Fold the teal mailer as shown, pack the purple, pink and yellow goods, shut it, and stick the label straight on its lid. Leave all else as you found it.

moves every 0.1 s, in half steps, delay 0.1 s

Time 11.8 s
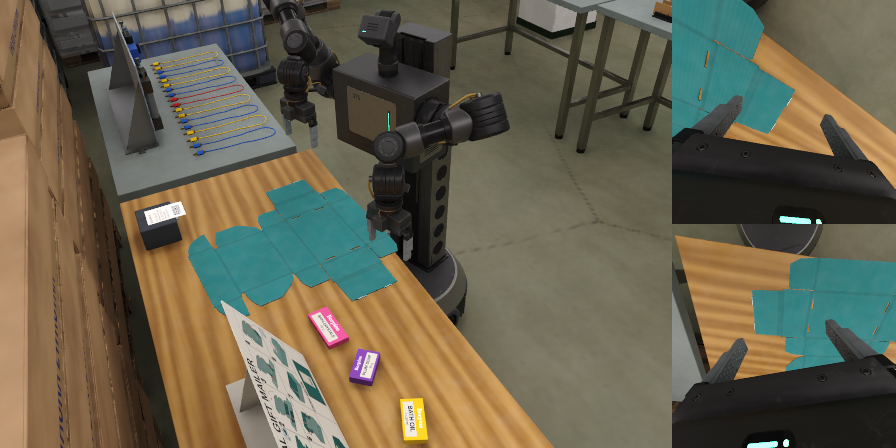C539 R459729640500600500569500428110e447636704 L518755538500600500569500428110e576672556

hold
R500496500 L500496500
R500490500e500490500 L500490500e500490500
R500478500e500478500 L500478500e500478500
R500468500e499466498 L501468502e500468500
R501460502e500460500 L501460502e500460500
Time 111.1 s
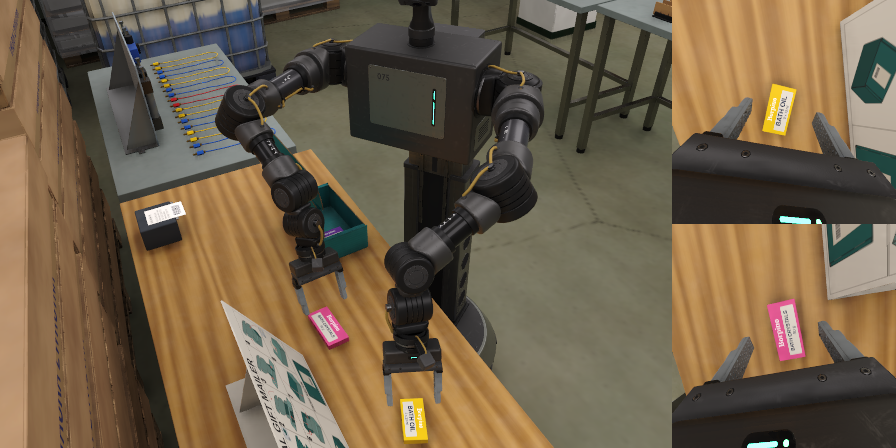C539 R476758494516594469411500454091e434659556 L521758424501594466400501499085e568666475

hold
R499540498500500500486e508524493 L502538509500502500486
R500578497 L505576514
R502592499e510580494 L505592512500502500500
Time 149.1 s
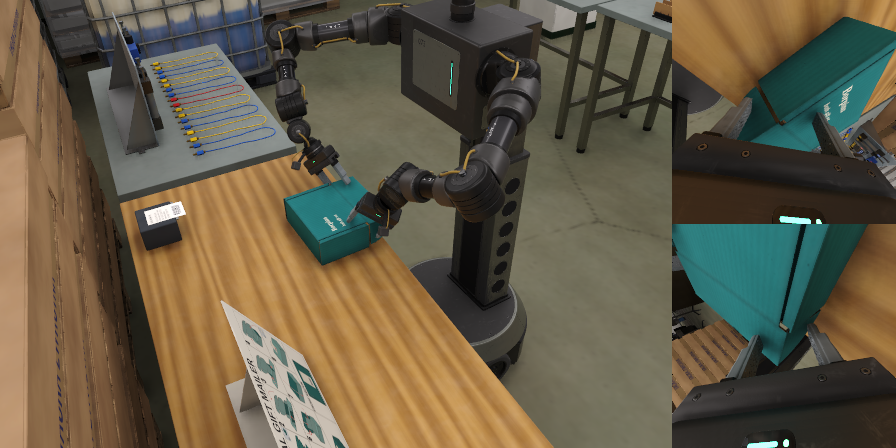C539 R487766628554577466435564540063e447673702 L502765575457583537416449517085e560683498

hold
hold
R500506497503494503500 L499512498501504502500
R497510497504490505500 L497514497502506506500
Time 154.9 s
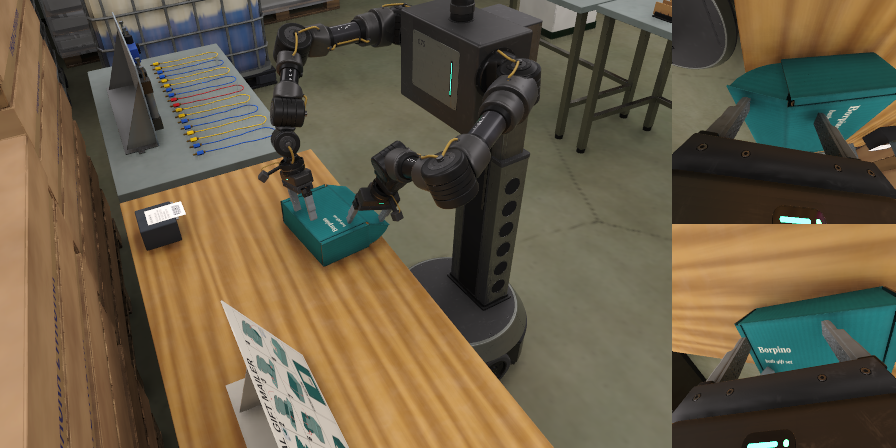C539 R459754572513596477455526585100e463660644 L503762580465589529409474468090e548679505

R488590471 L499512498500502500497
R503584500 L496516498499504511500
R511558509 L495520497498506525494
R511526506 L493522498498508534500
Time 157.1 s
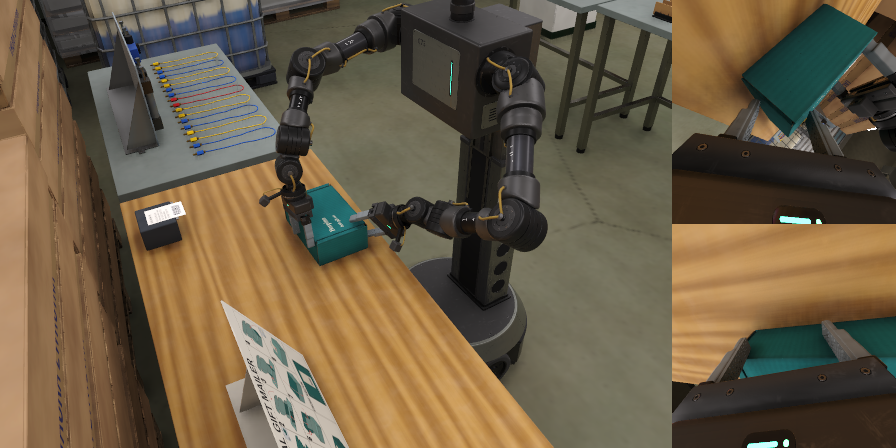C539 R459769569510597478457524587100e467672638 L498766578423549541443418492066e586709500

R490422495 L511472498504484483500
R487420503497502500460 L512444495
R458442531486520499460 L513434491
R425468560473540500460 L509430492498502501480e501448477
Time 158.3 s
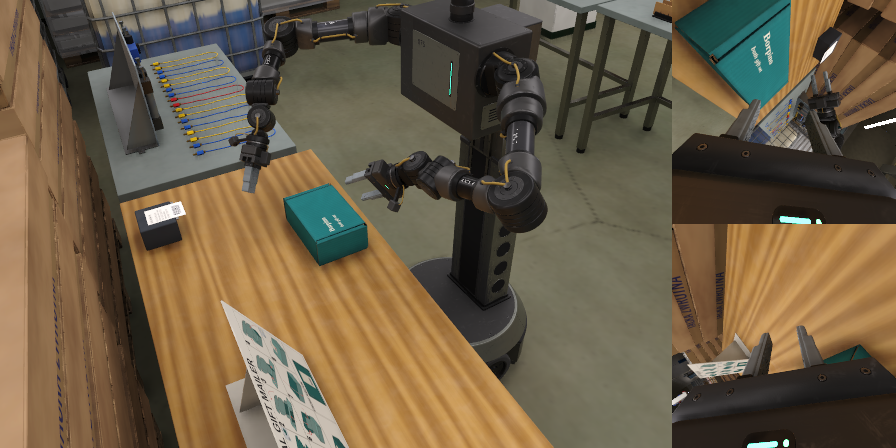C539 R414745603470572437524570568036e447671704 L497733577423549540444417493063e582687492

R400480586464554502500e515534593
R400480586464554502500e518530580
R398480587463554503500e518534566
R407482582466548503500e517534549
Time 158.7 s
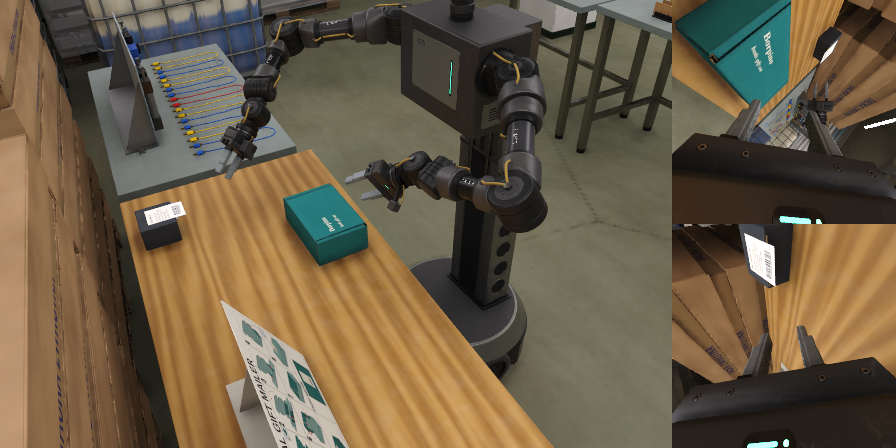C539 R395741619448557436541582539036e449676718 L497733577423549540444417493063e582687492

R441490554479530503500
R477496520493512501500
R499498498
hold
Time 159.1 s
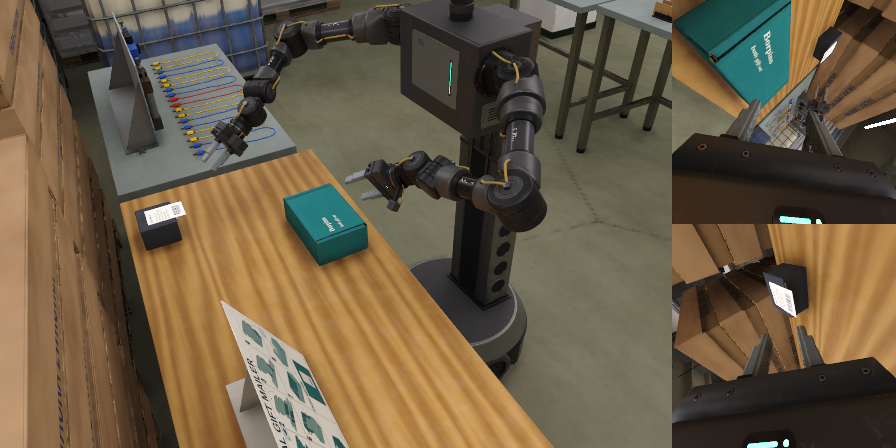C539 R385739629436548440546586520036e452680725 L497733577423549540444417493063e582687492

hold
hold
hold
R500500500
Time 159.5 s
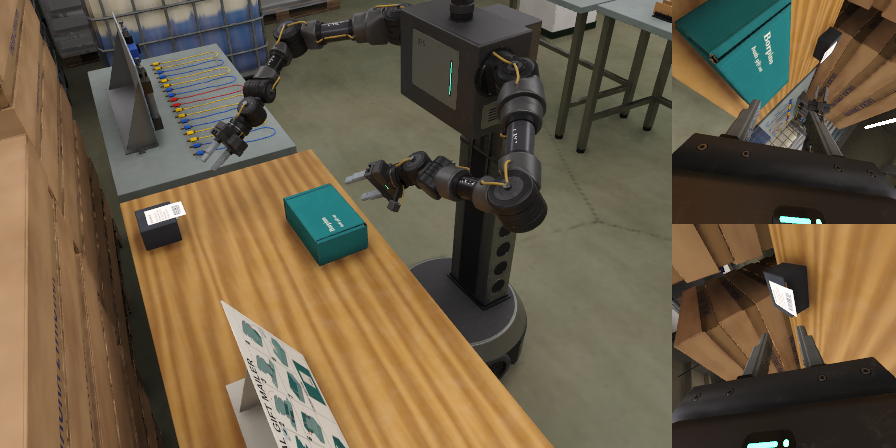C539 R385739629436548441546586520036e452680725 L497733577423549540444417493063e582687492

hold
hold
hold
L500500500
hold
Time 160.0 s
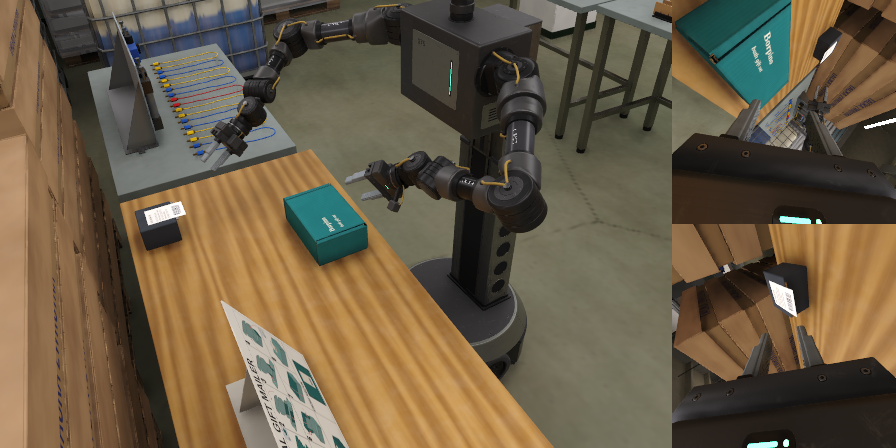C539 R385739629436548441546586520036e452680725 L497733577423549540444417493063e582687492

B504500500
B516500500
B528500500
B533500501
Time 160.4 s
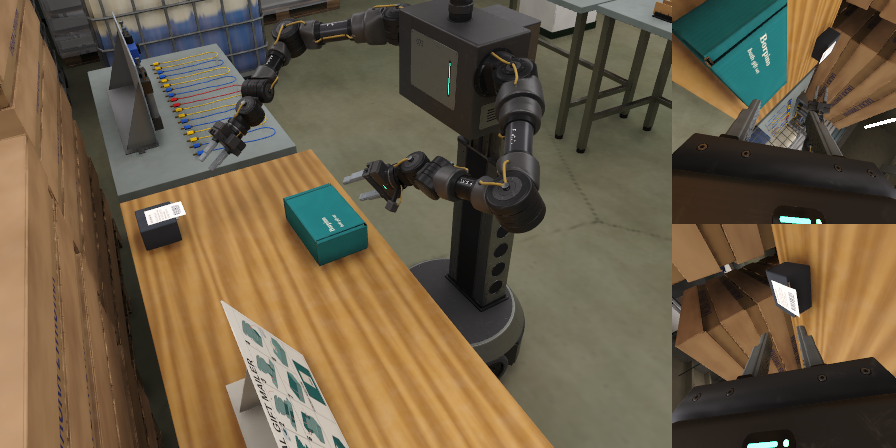C539 R381738626435548440545587520036e446680722 L493732574422549540445417493063e576687489

B525500501
hold
R511488506498500501500
hold
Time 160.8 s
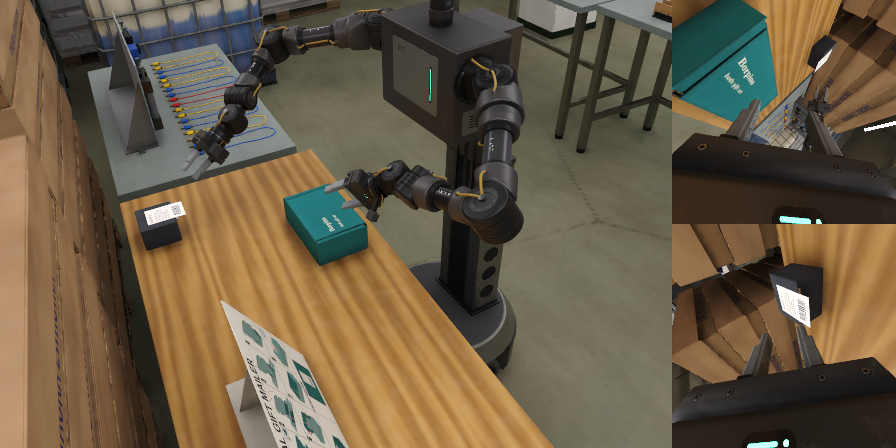C539 R371741621436549441547586521036e440680718 L483734569423550540443418493063e570687486

hold
hold
hold
R493508495
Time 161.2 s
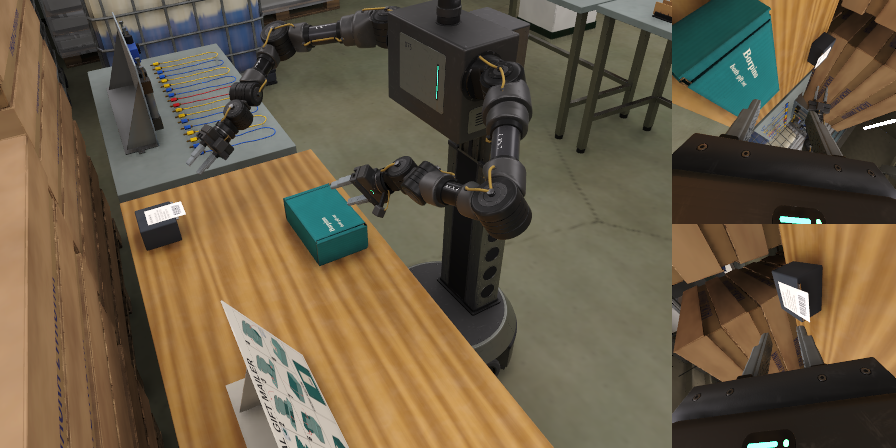C539 R374739623436548440546587520036e441680719 L487733571423549540444417493063e571687486

hold
hold
hold
R490532482492494512500
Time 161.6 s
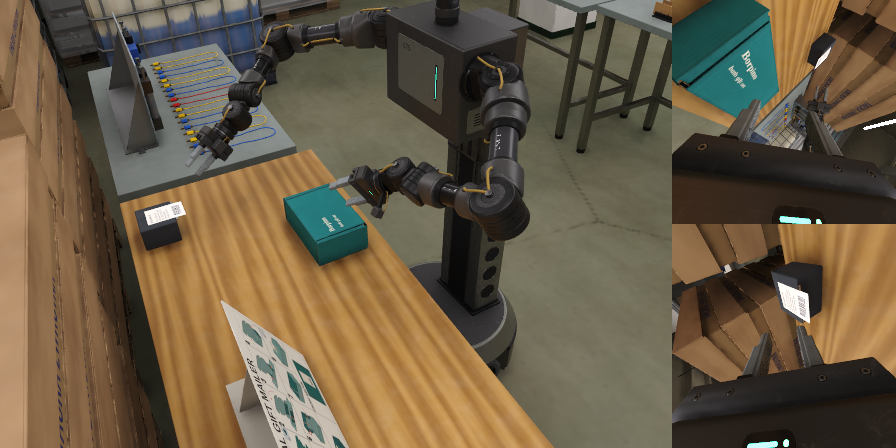C539 R374739623436548440546587520036e440680719 L487733571423549540444417493063e571687486

R478564466484490527500
R478580463479488534500
R481572466479488537500
R485566468481488536500
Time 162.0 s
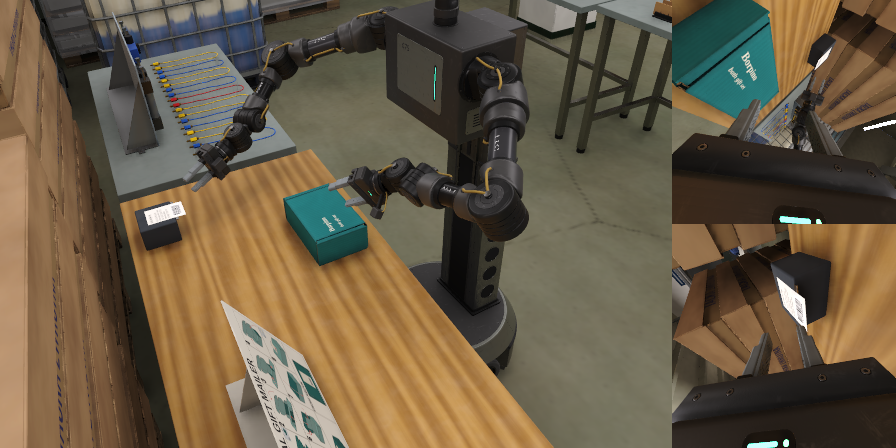C539 R370751616433529431529595513036e442693712 L486733571423549540444417493063e571687486

R488560468482488531500
R482548468486490526500
R471530467490496516500
R467510468495500510500
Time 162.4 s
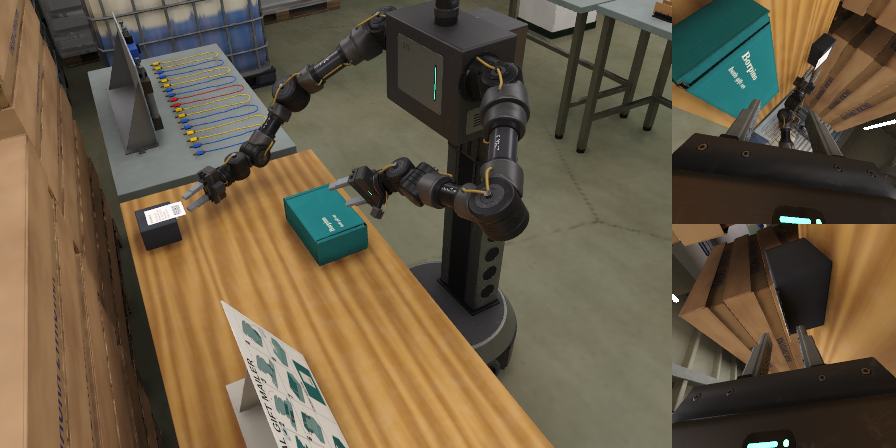C539 R366762610435508424508600504036e449715694 L486733571423549540444417493063e571687486

R472502474e539534399
R485504486500502503464
R496506498
hold
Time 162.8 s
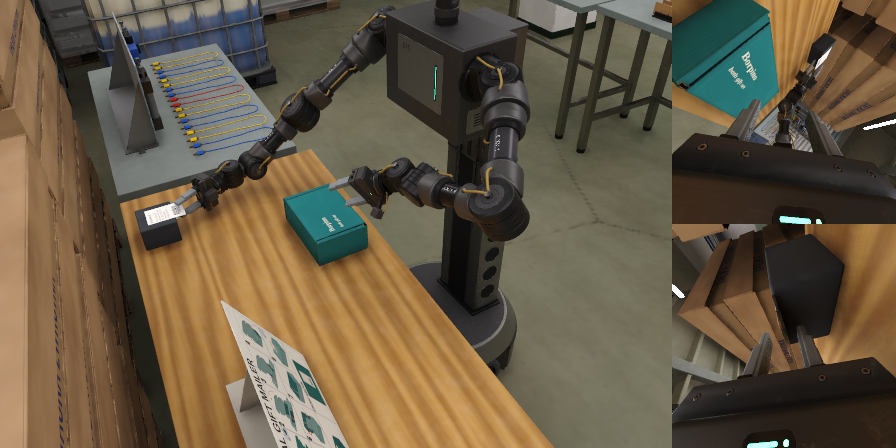C539 R362763605435505424505600502021e457723673 L486733571423549540444417493063e571687486

hold
hold
hold
hold
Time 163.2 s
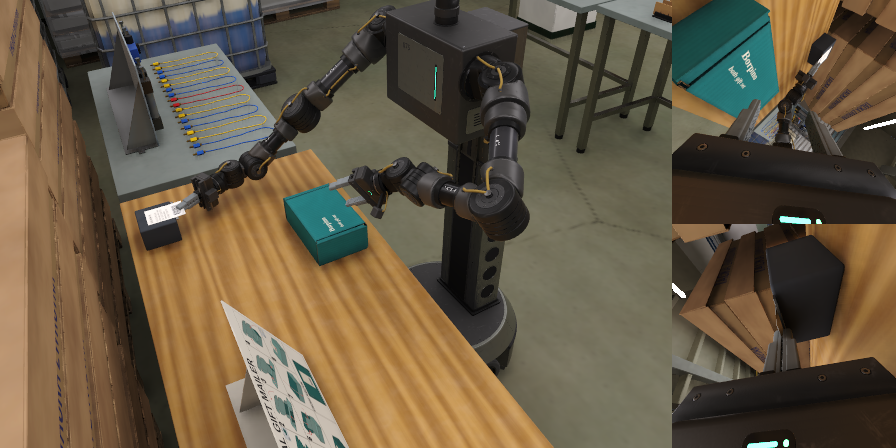C539 R361762605435504424504600502000e457723673 L486733571423549540444417493063e571687486

hold
hold
hold
R499494498e486492526
R502484499e472480556
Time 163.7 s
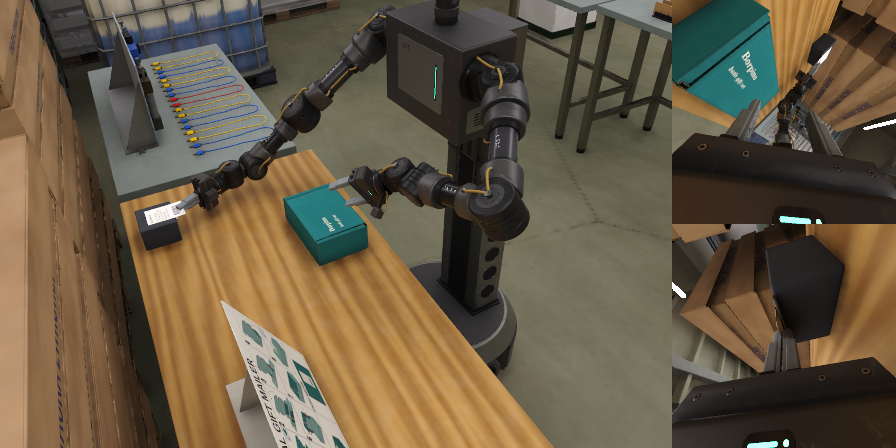C539 R361762605435504424504600502000e457723673 L486733571423549540444417493063e571687486

R504468502e463466576
R510456505e461454580
R514440507
R518430508
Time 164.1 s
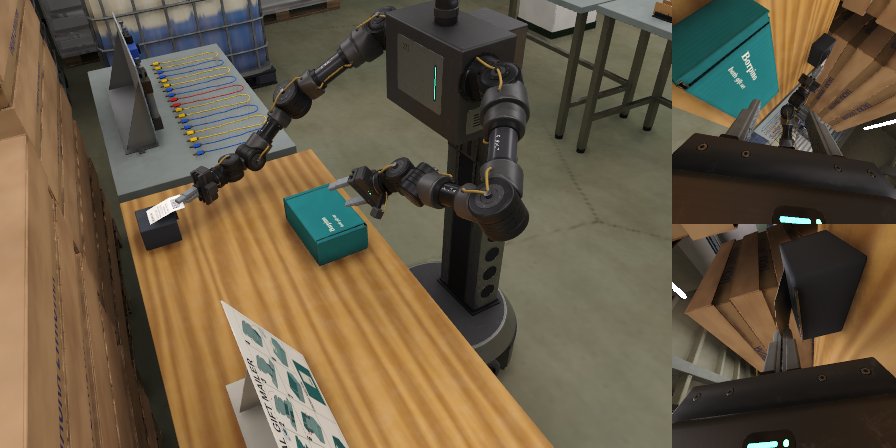C539 R363753606434505425505600502000e448714691 L486733571423549540444417493063e571687486

R515440508
R510468505
R504492499
hold
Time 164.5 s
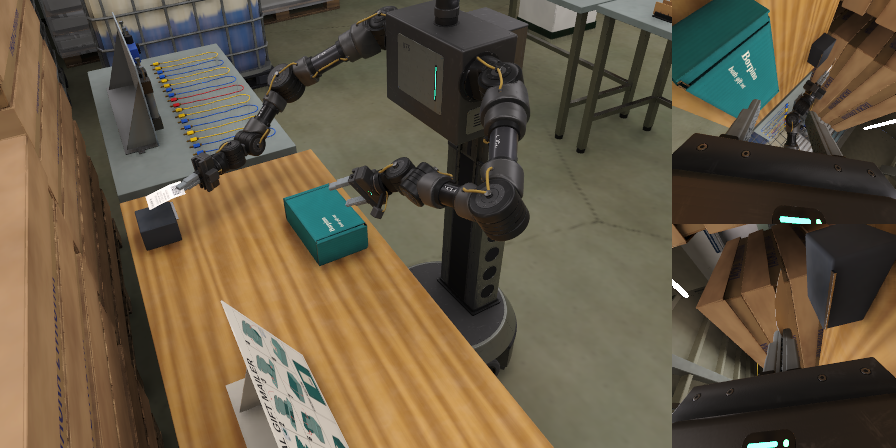C539 R365745607434505425505600503000e445708699 L486733571423549540444417493063e571687486

hold
R548488503
R596478509500498497500
R621472511e501474577
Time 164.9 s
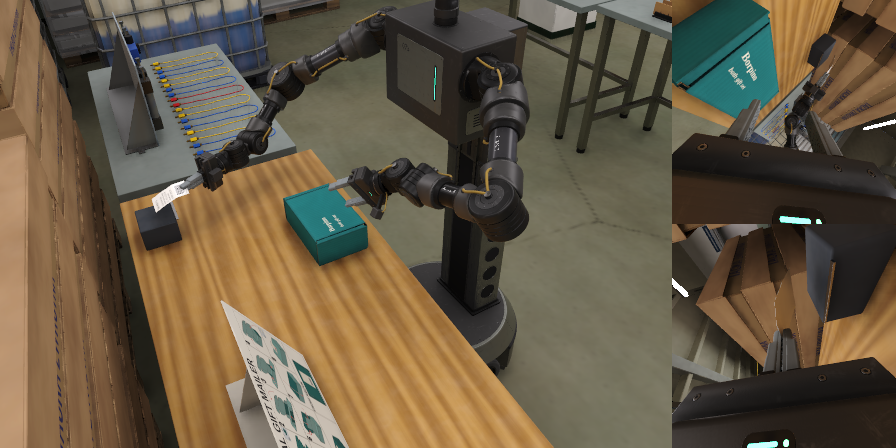C539 R371744607435505425505600503000e445707701 L486733571423549540444417493063e571687486

R620470509500498497500
R619472508
R617474506502498499500
R620474506502498499500e512506532
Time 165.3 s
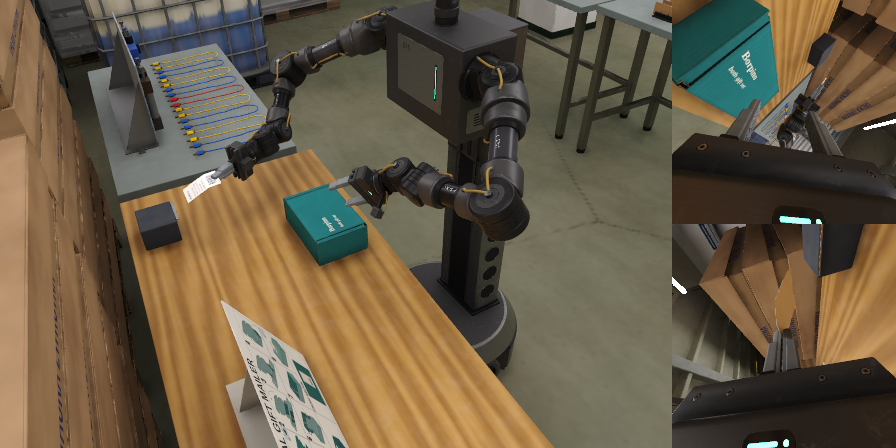C539 R396738609435507424507600503000e447703716 L486733571423549540444417493063e571687486

R620474506e511512522
R620480506499498498500e518528511
R623486504500498497500e524544503
R623494501e532560491
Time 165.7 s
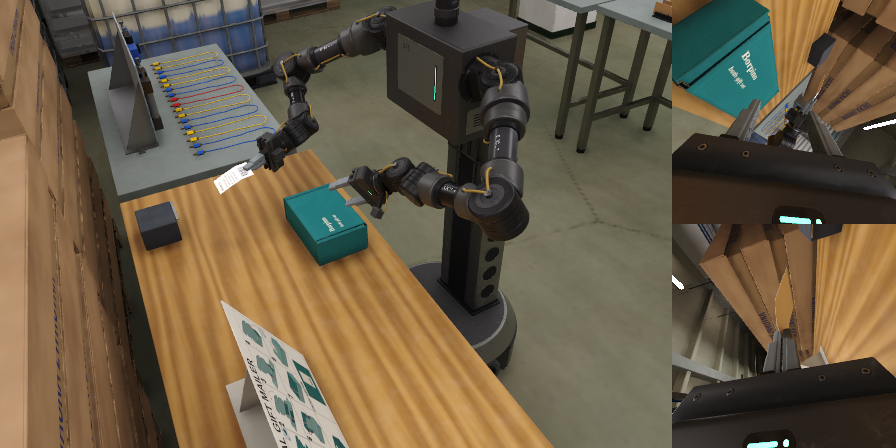C539 R421734611436509424509600504000e450706721 L486733571423549540444417493063e571688486

R620498501502498499500e541574480 L497500503497502497533
R622500499e558592478 L482506516484516488500
R622502499499498498500e592616483 L463512527470532478500
R618502495499500498500e630634487 L451514529459538472500
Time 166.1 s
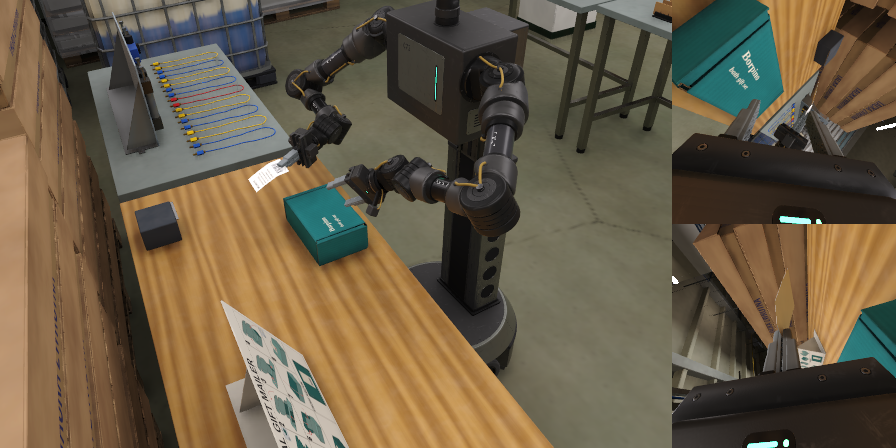C539 R447733610437511423510599506000e458720718 L484734573429556542440420504073e566684487

R617504490499500498500e660636482 L453516528457538469500
R616510478499500498500e672620471 L457512527457540469500
R610522462502500499500e652590457 L457512524458540470500
R578550447502500499500e595550454 L456512523458540470500
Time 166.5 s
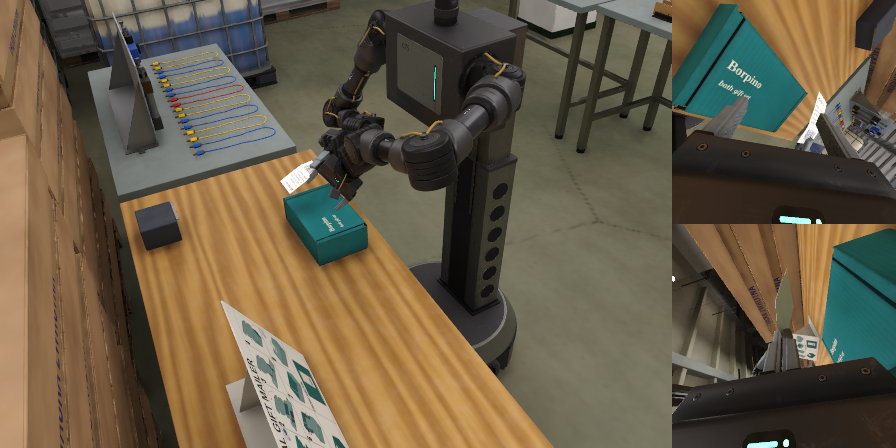C539 R473736606438512423512599506000e495751711 L473737580458583537432444548096e531659503

R548574442e544524462 L455512524458540470500
R518558463 L455512524458538470500
R507524486 L455510524458538470500
L455508524458540470500
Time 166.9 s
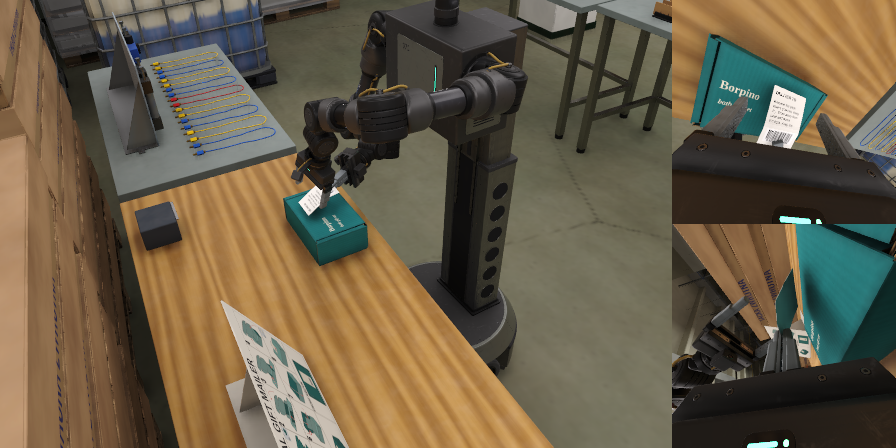C539 R479746598438512423512599506000e501754706 L465740584482596520440473575096e515649521

L458506521462538472500
L474502515476524481500
hold
hold
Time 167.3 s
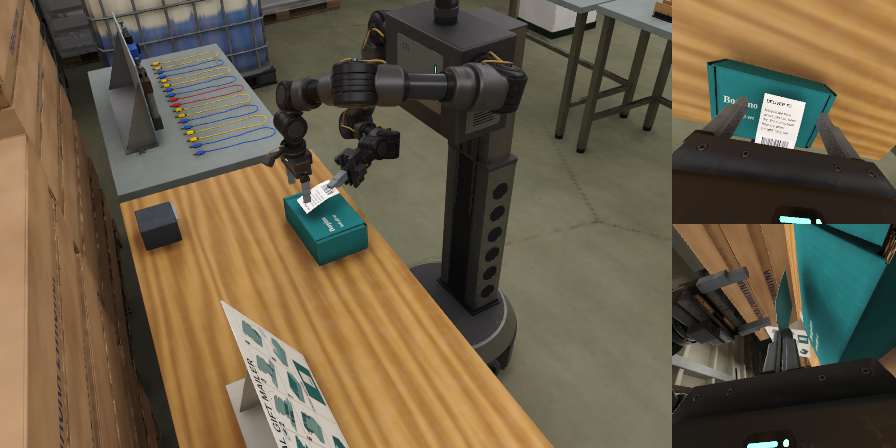C539 R479746598438512423512599506000e501754706 L458740588501600500456500590096e501644551

hold
hold
hold
L497500503
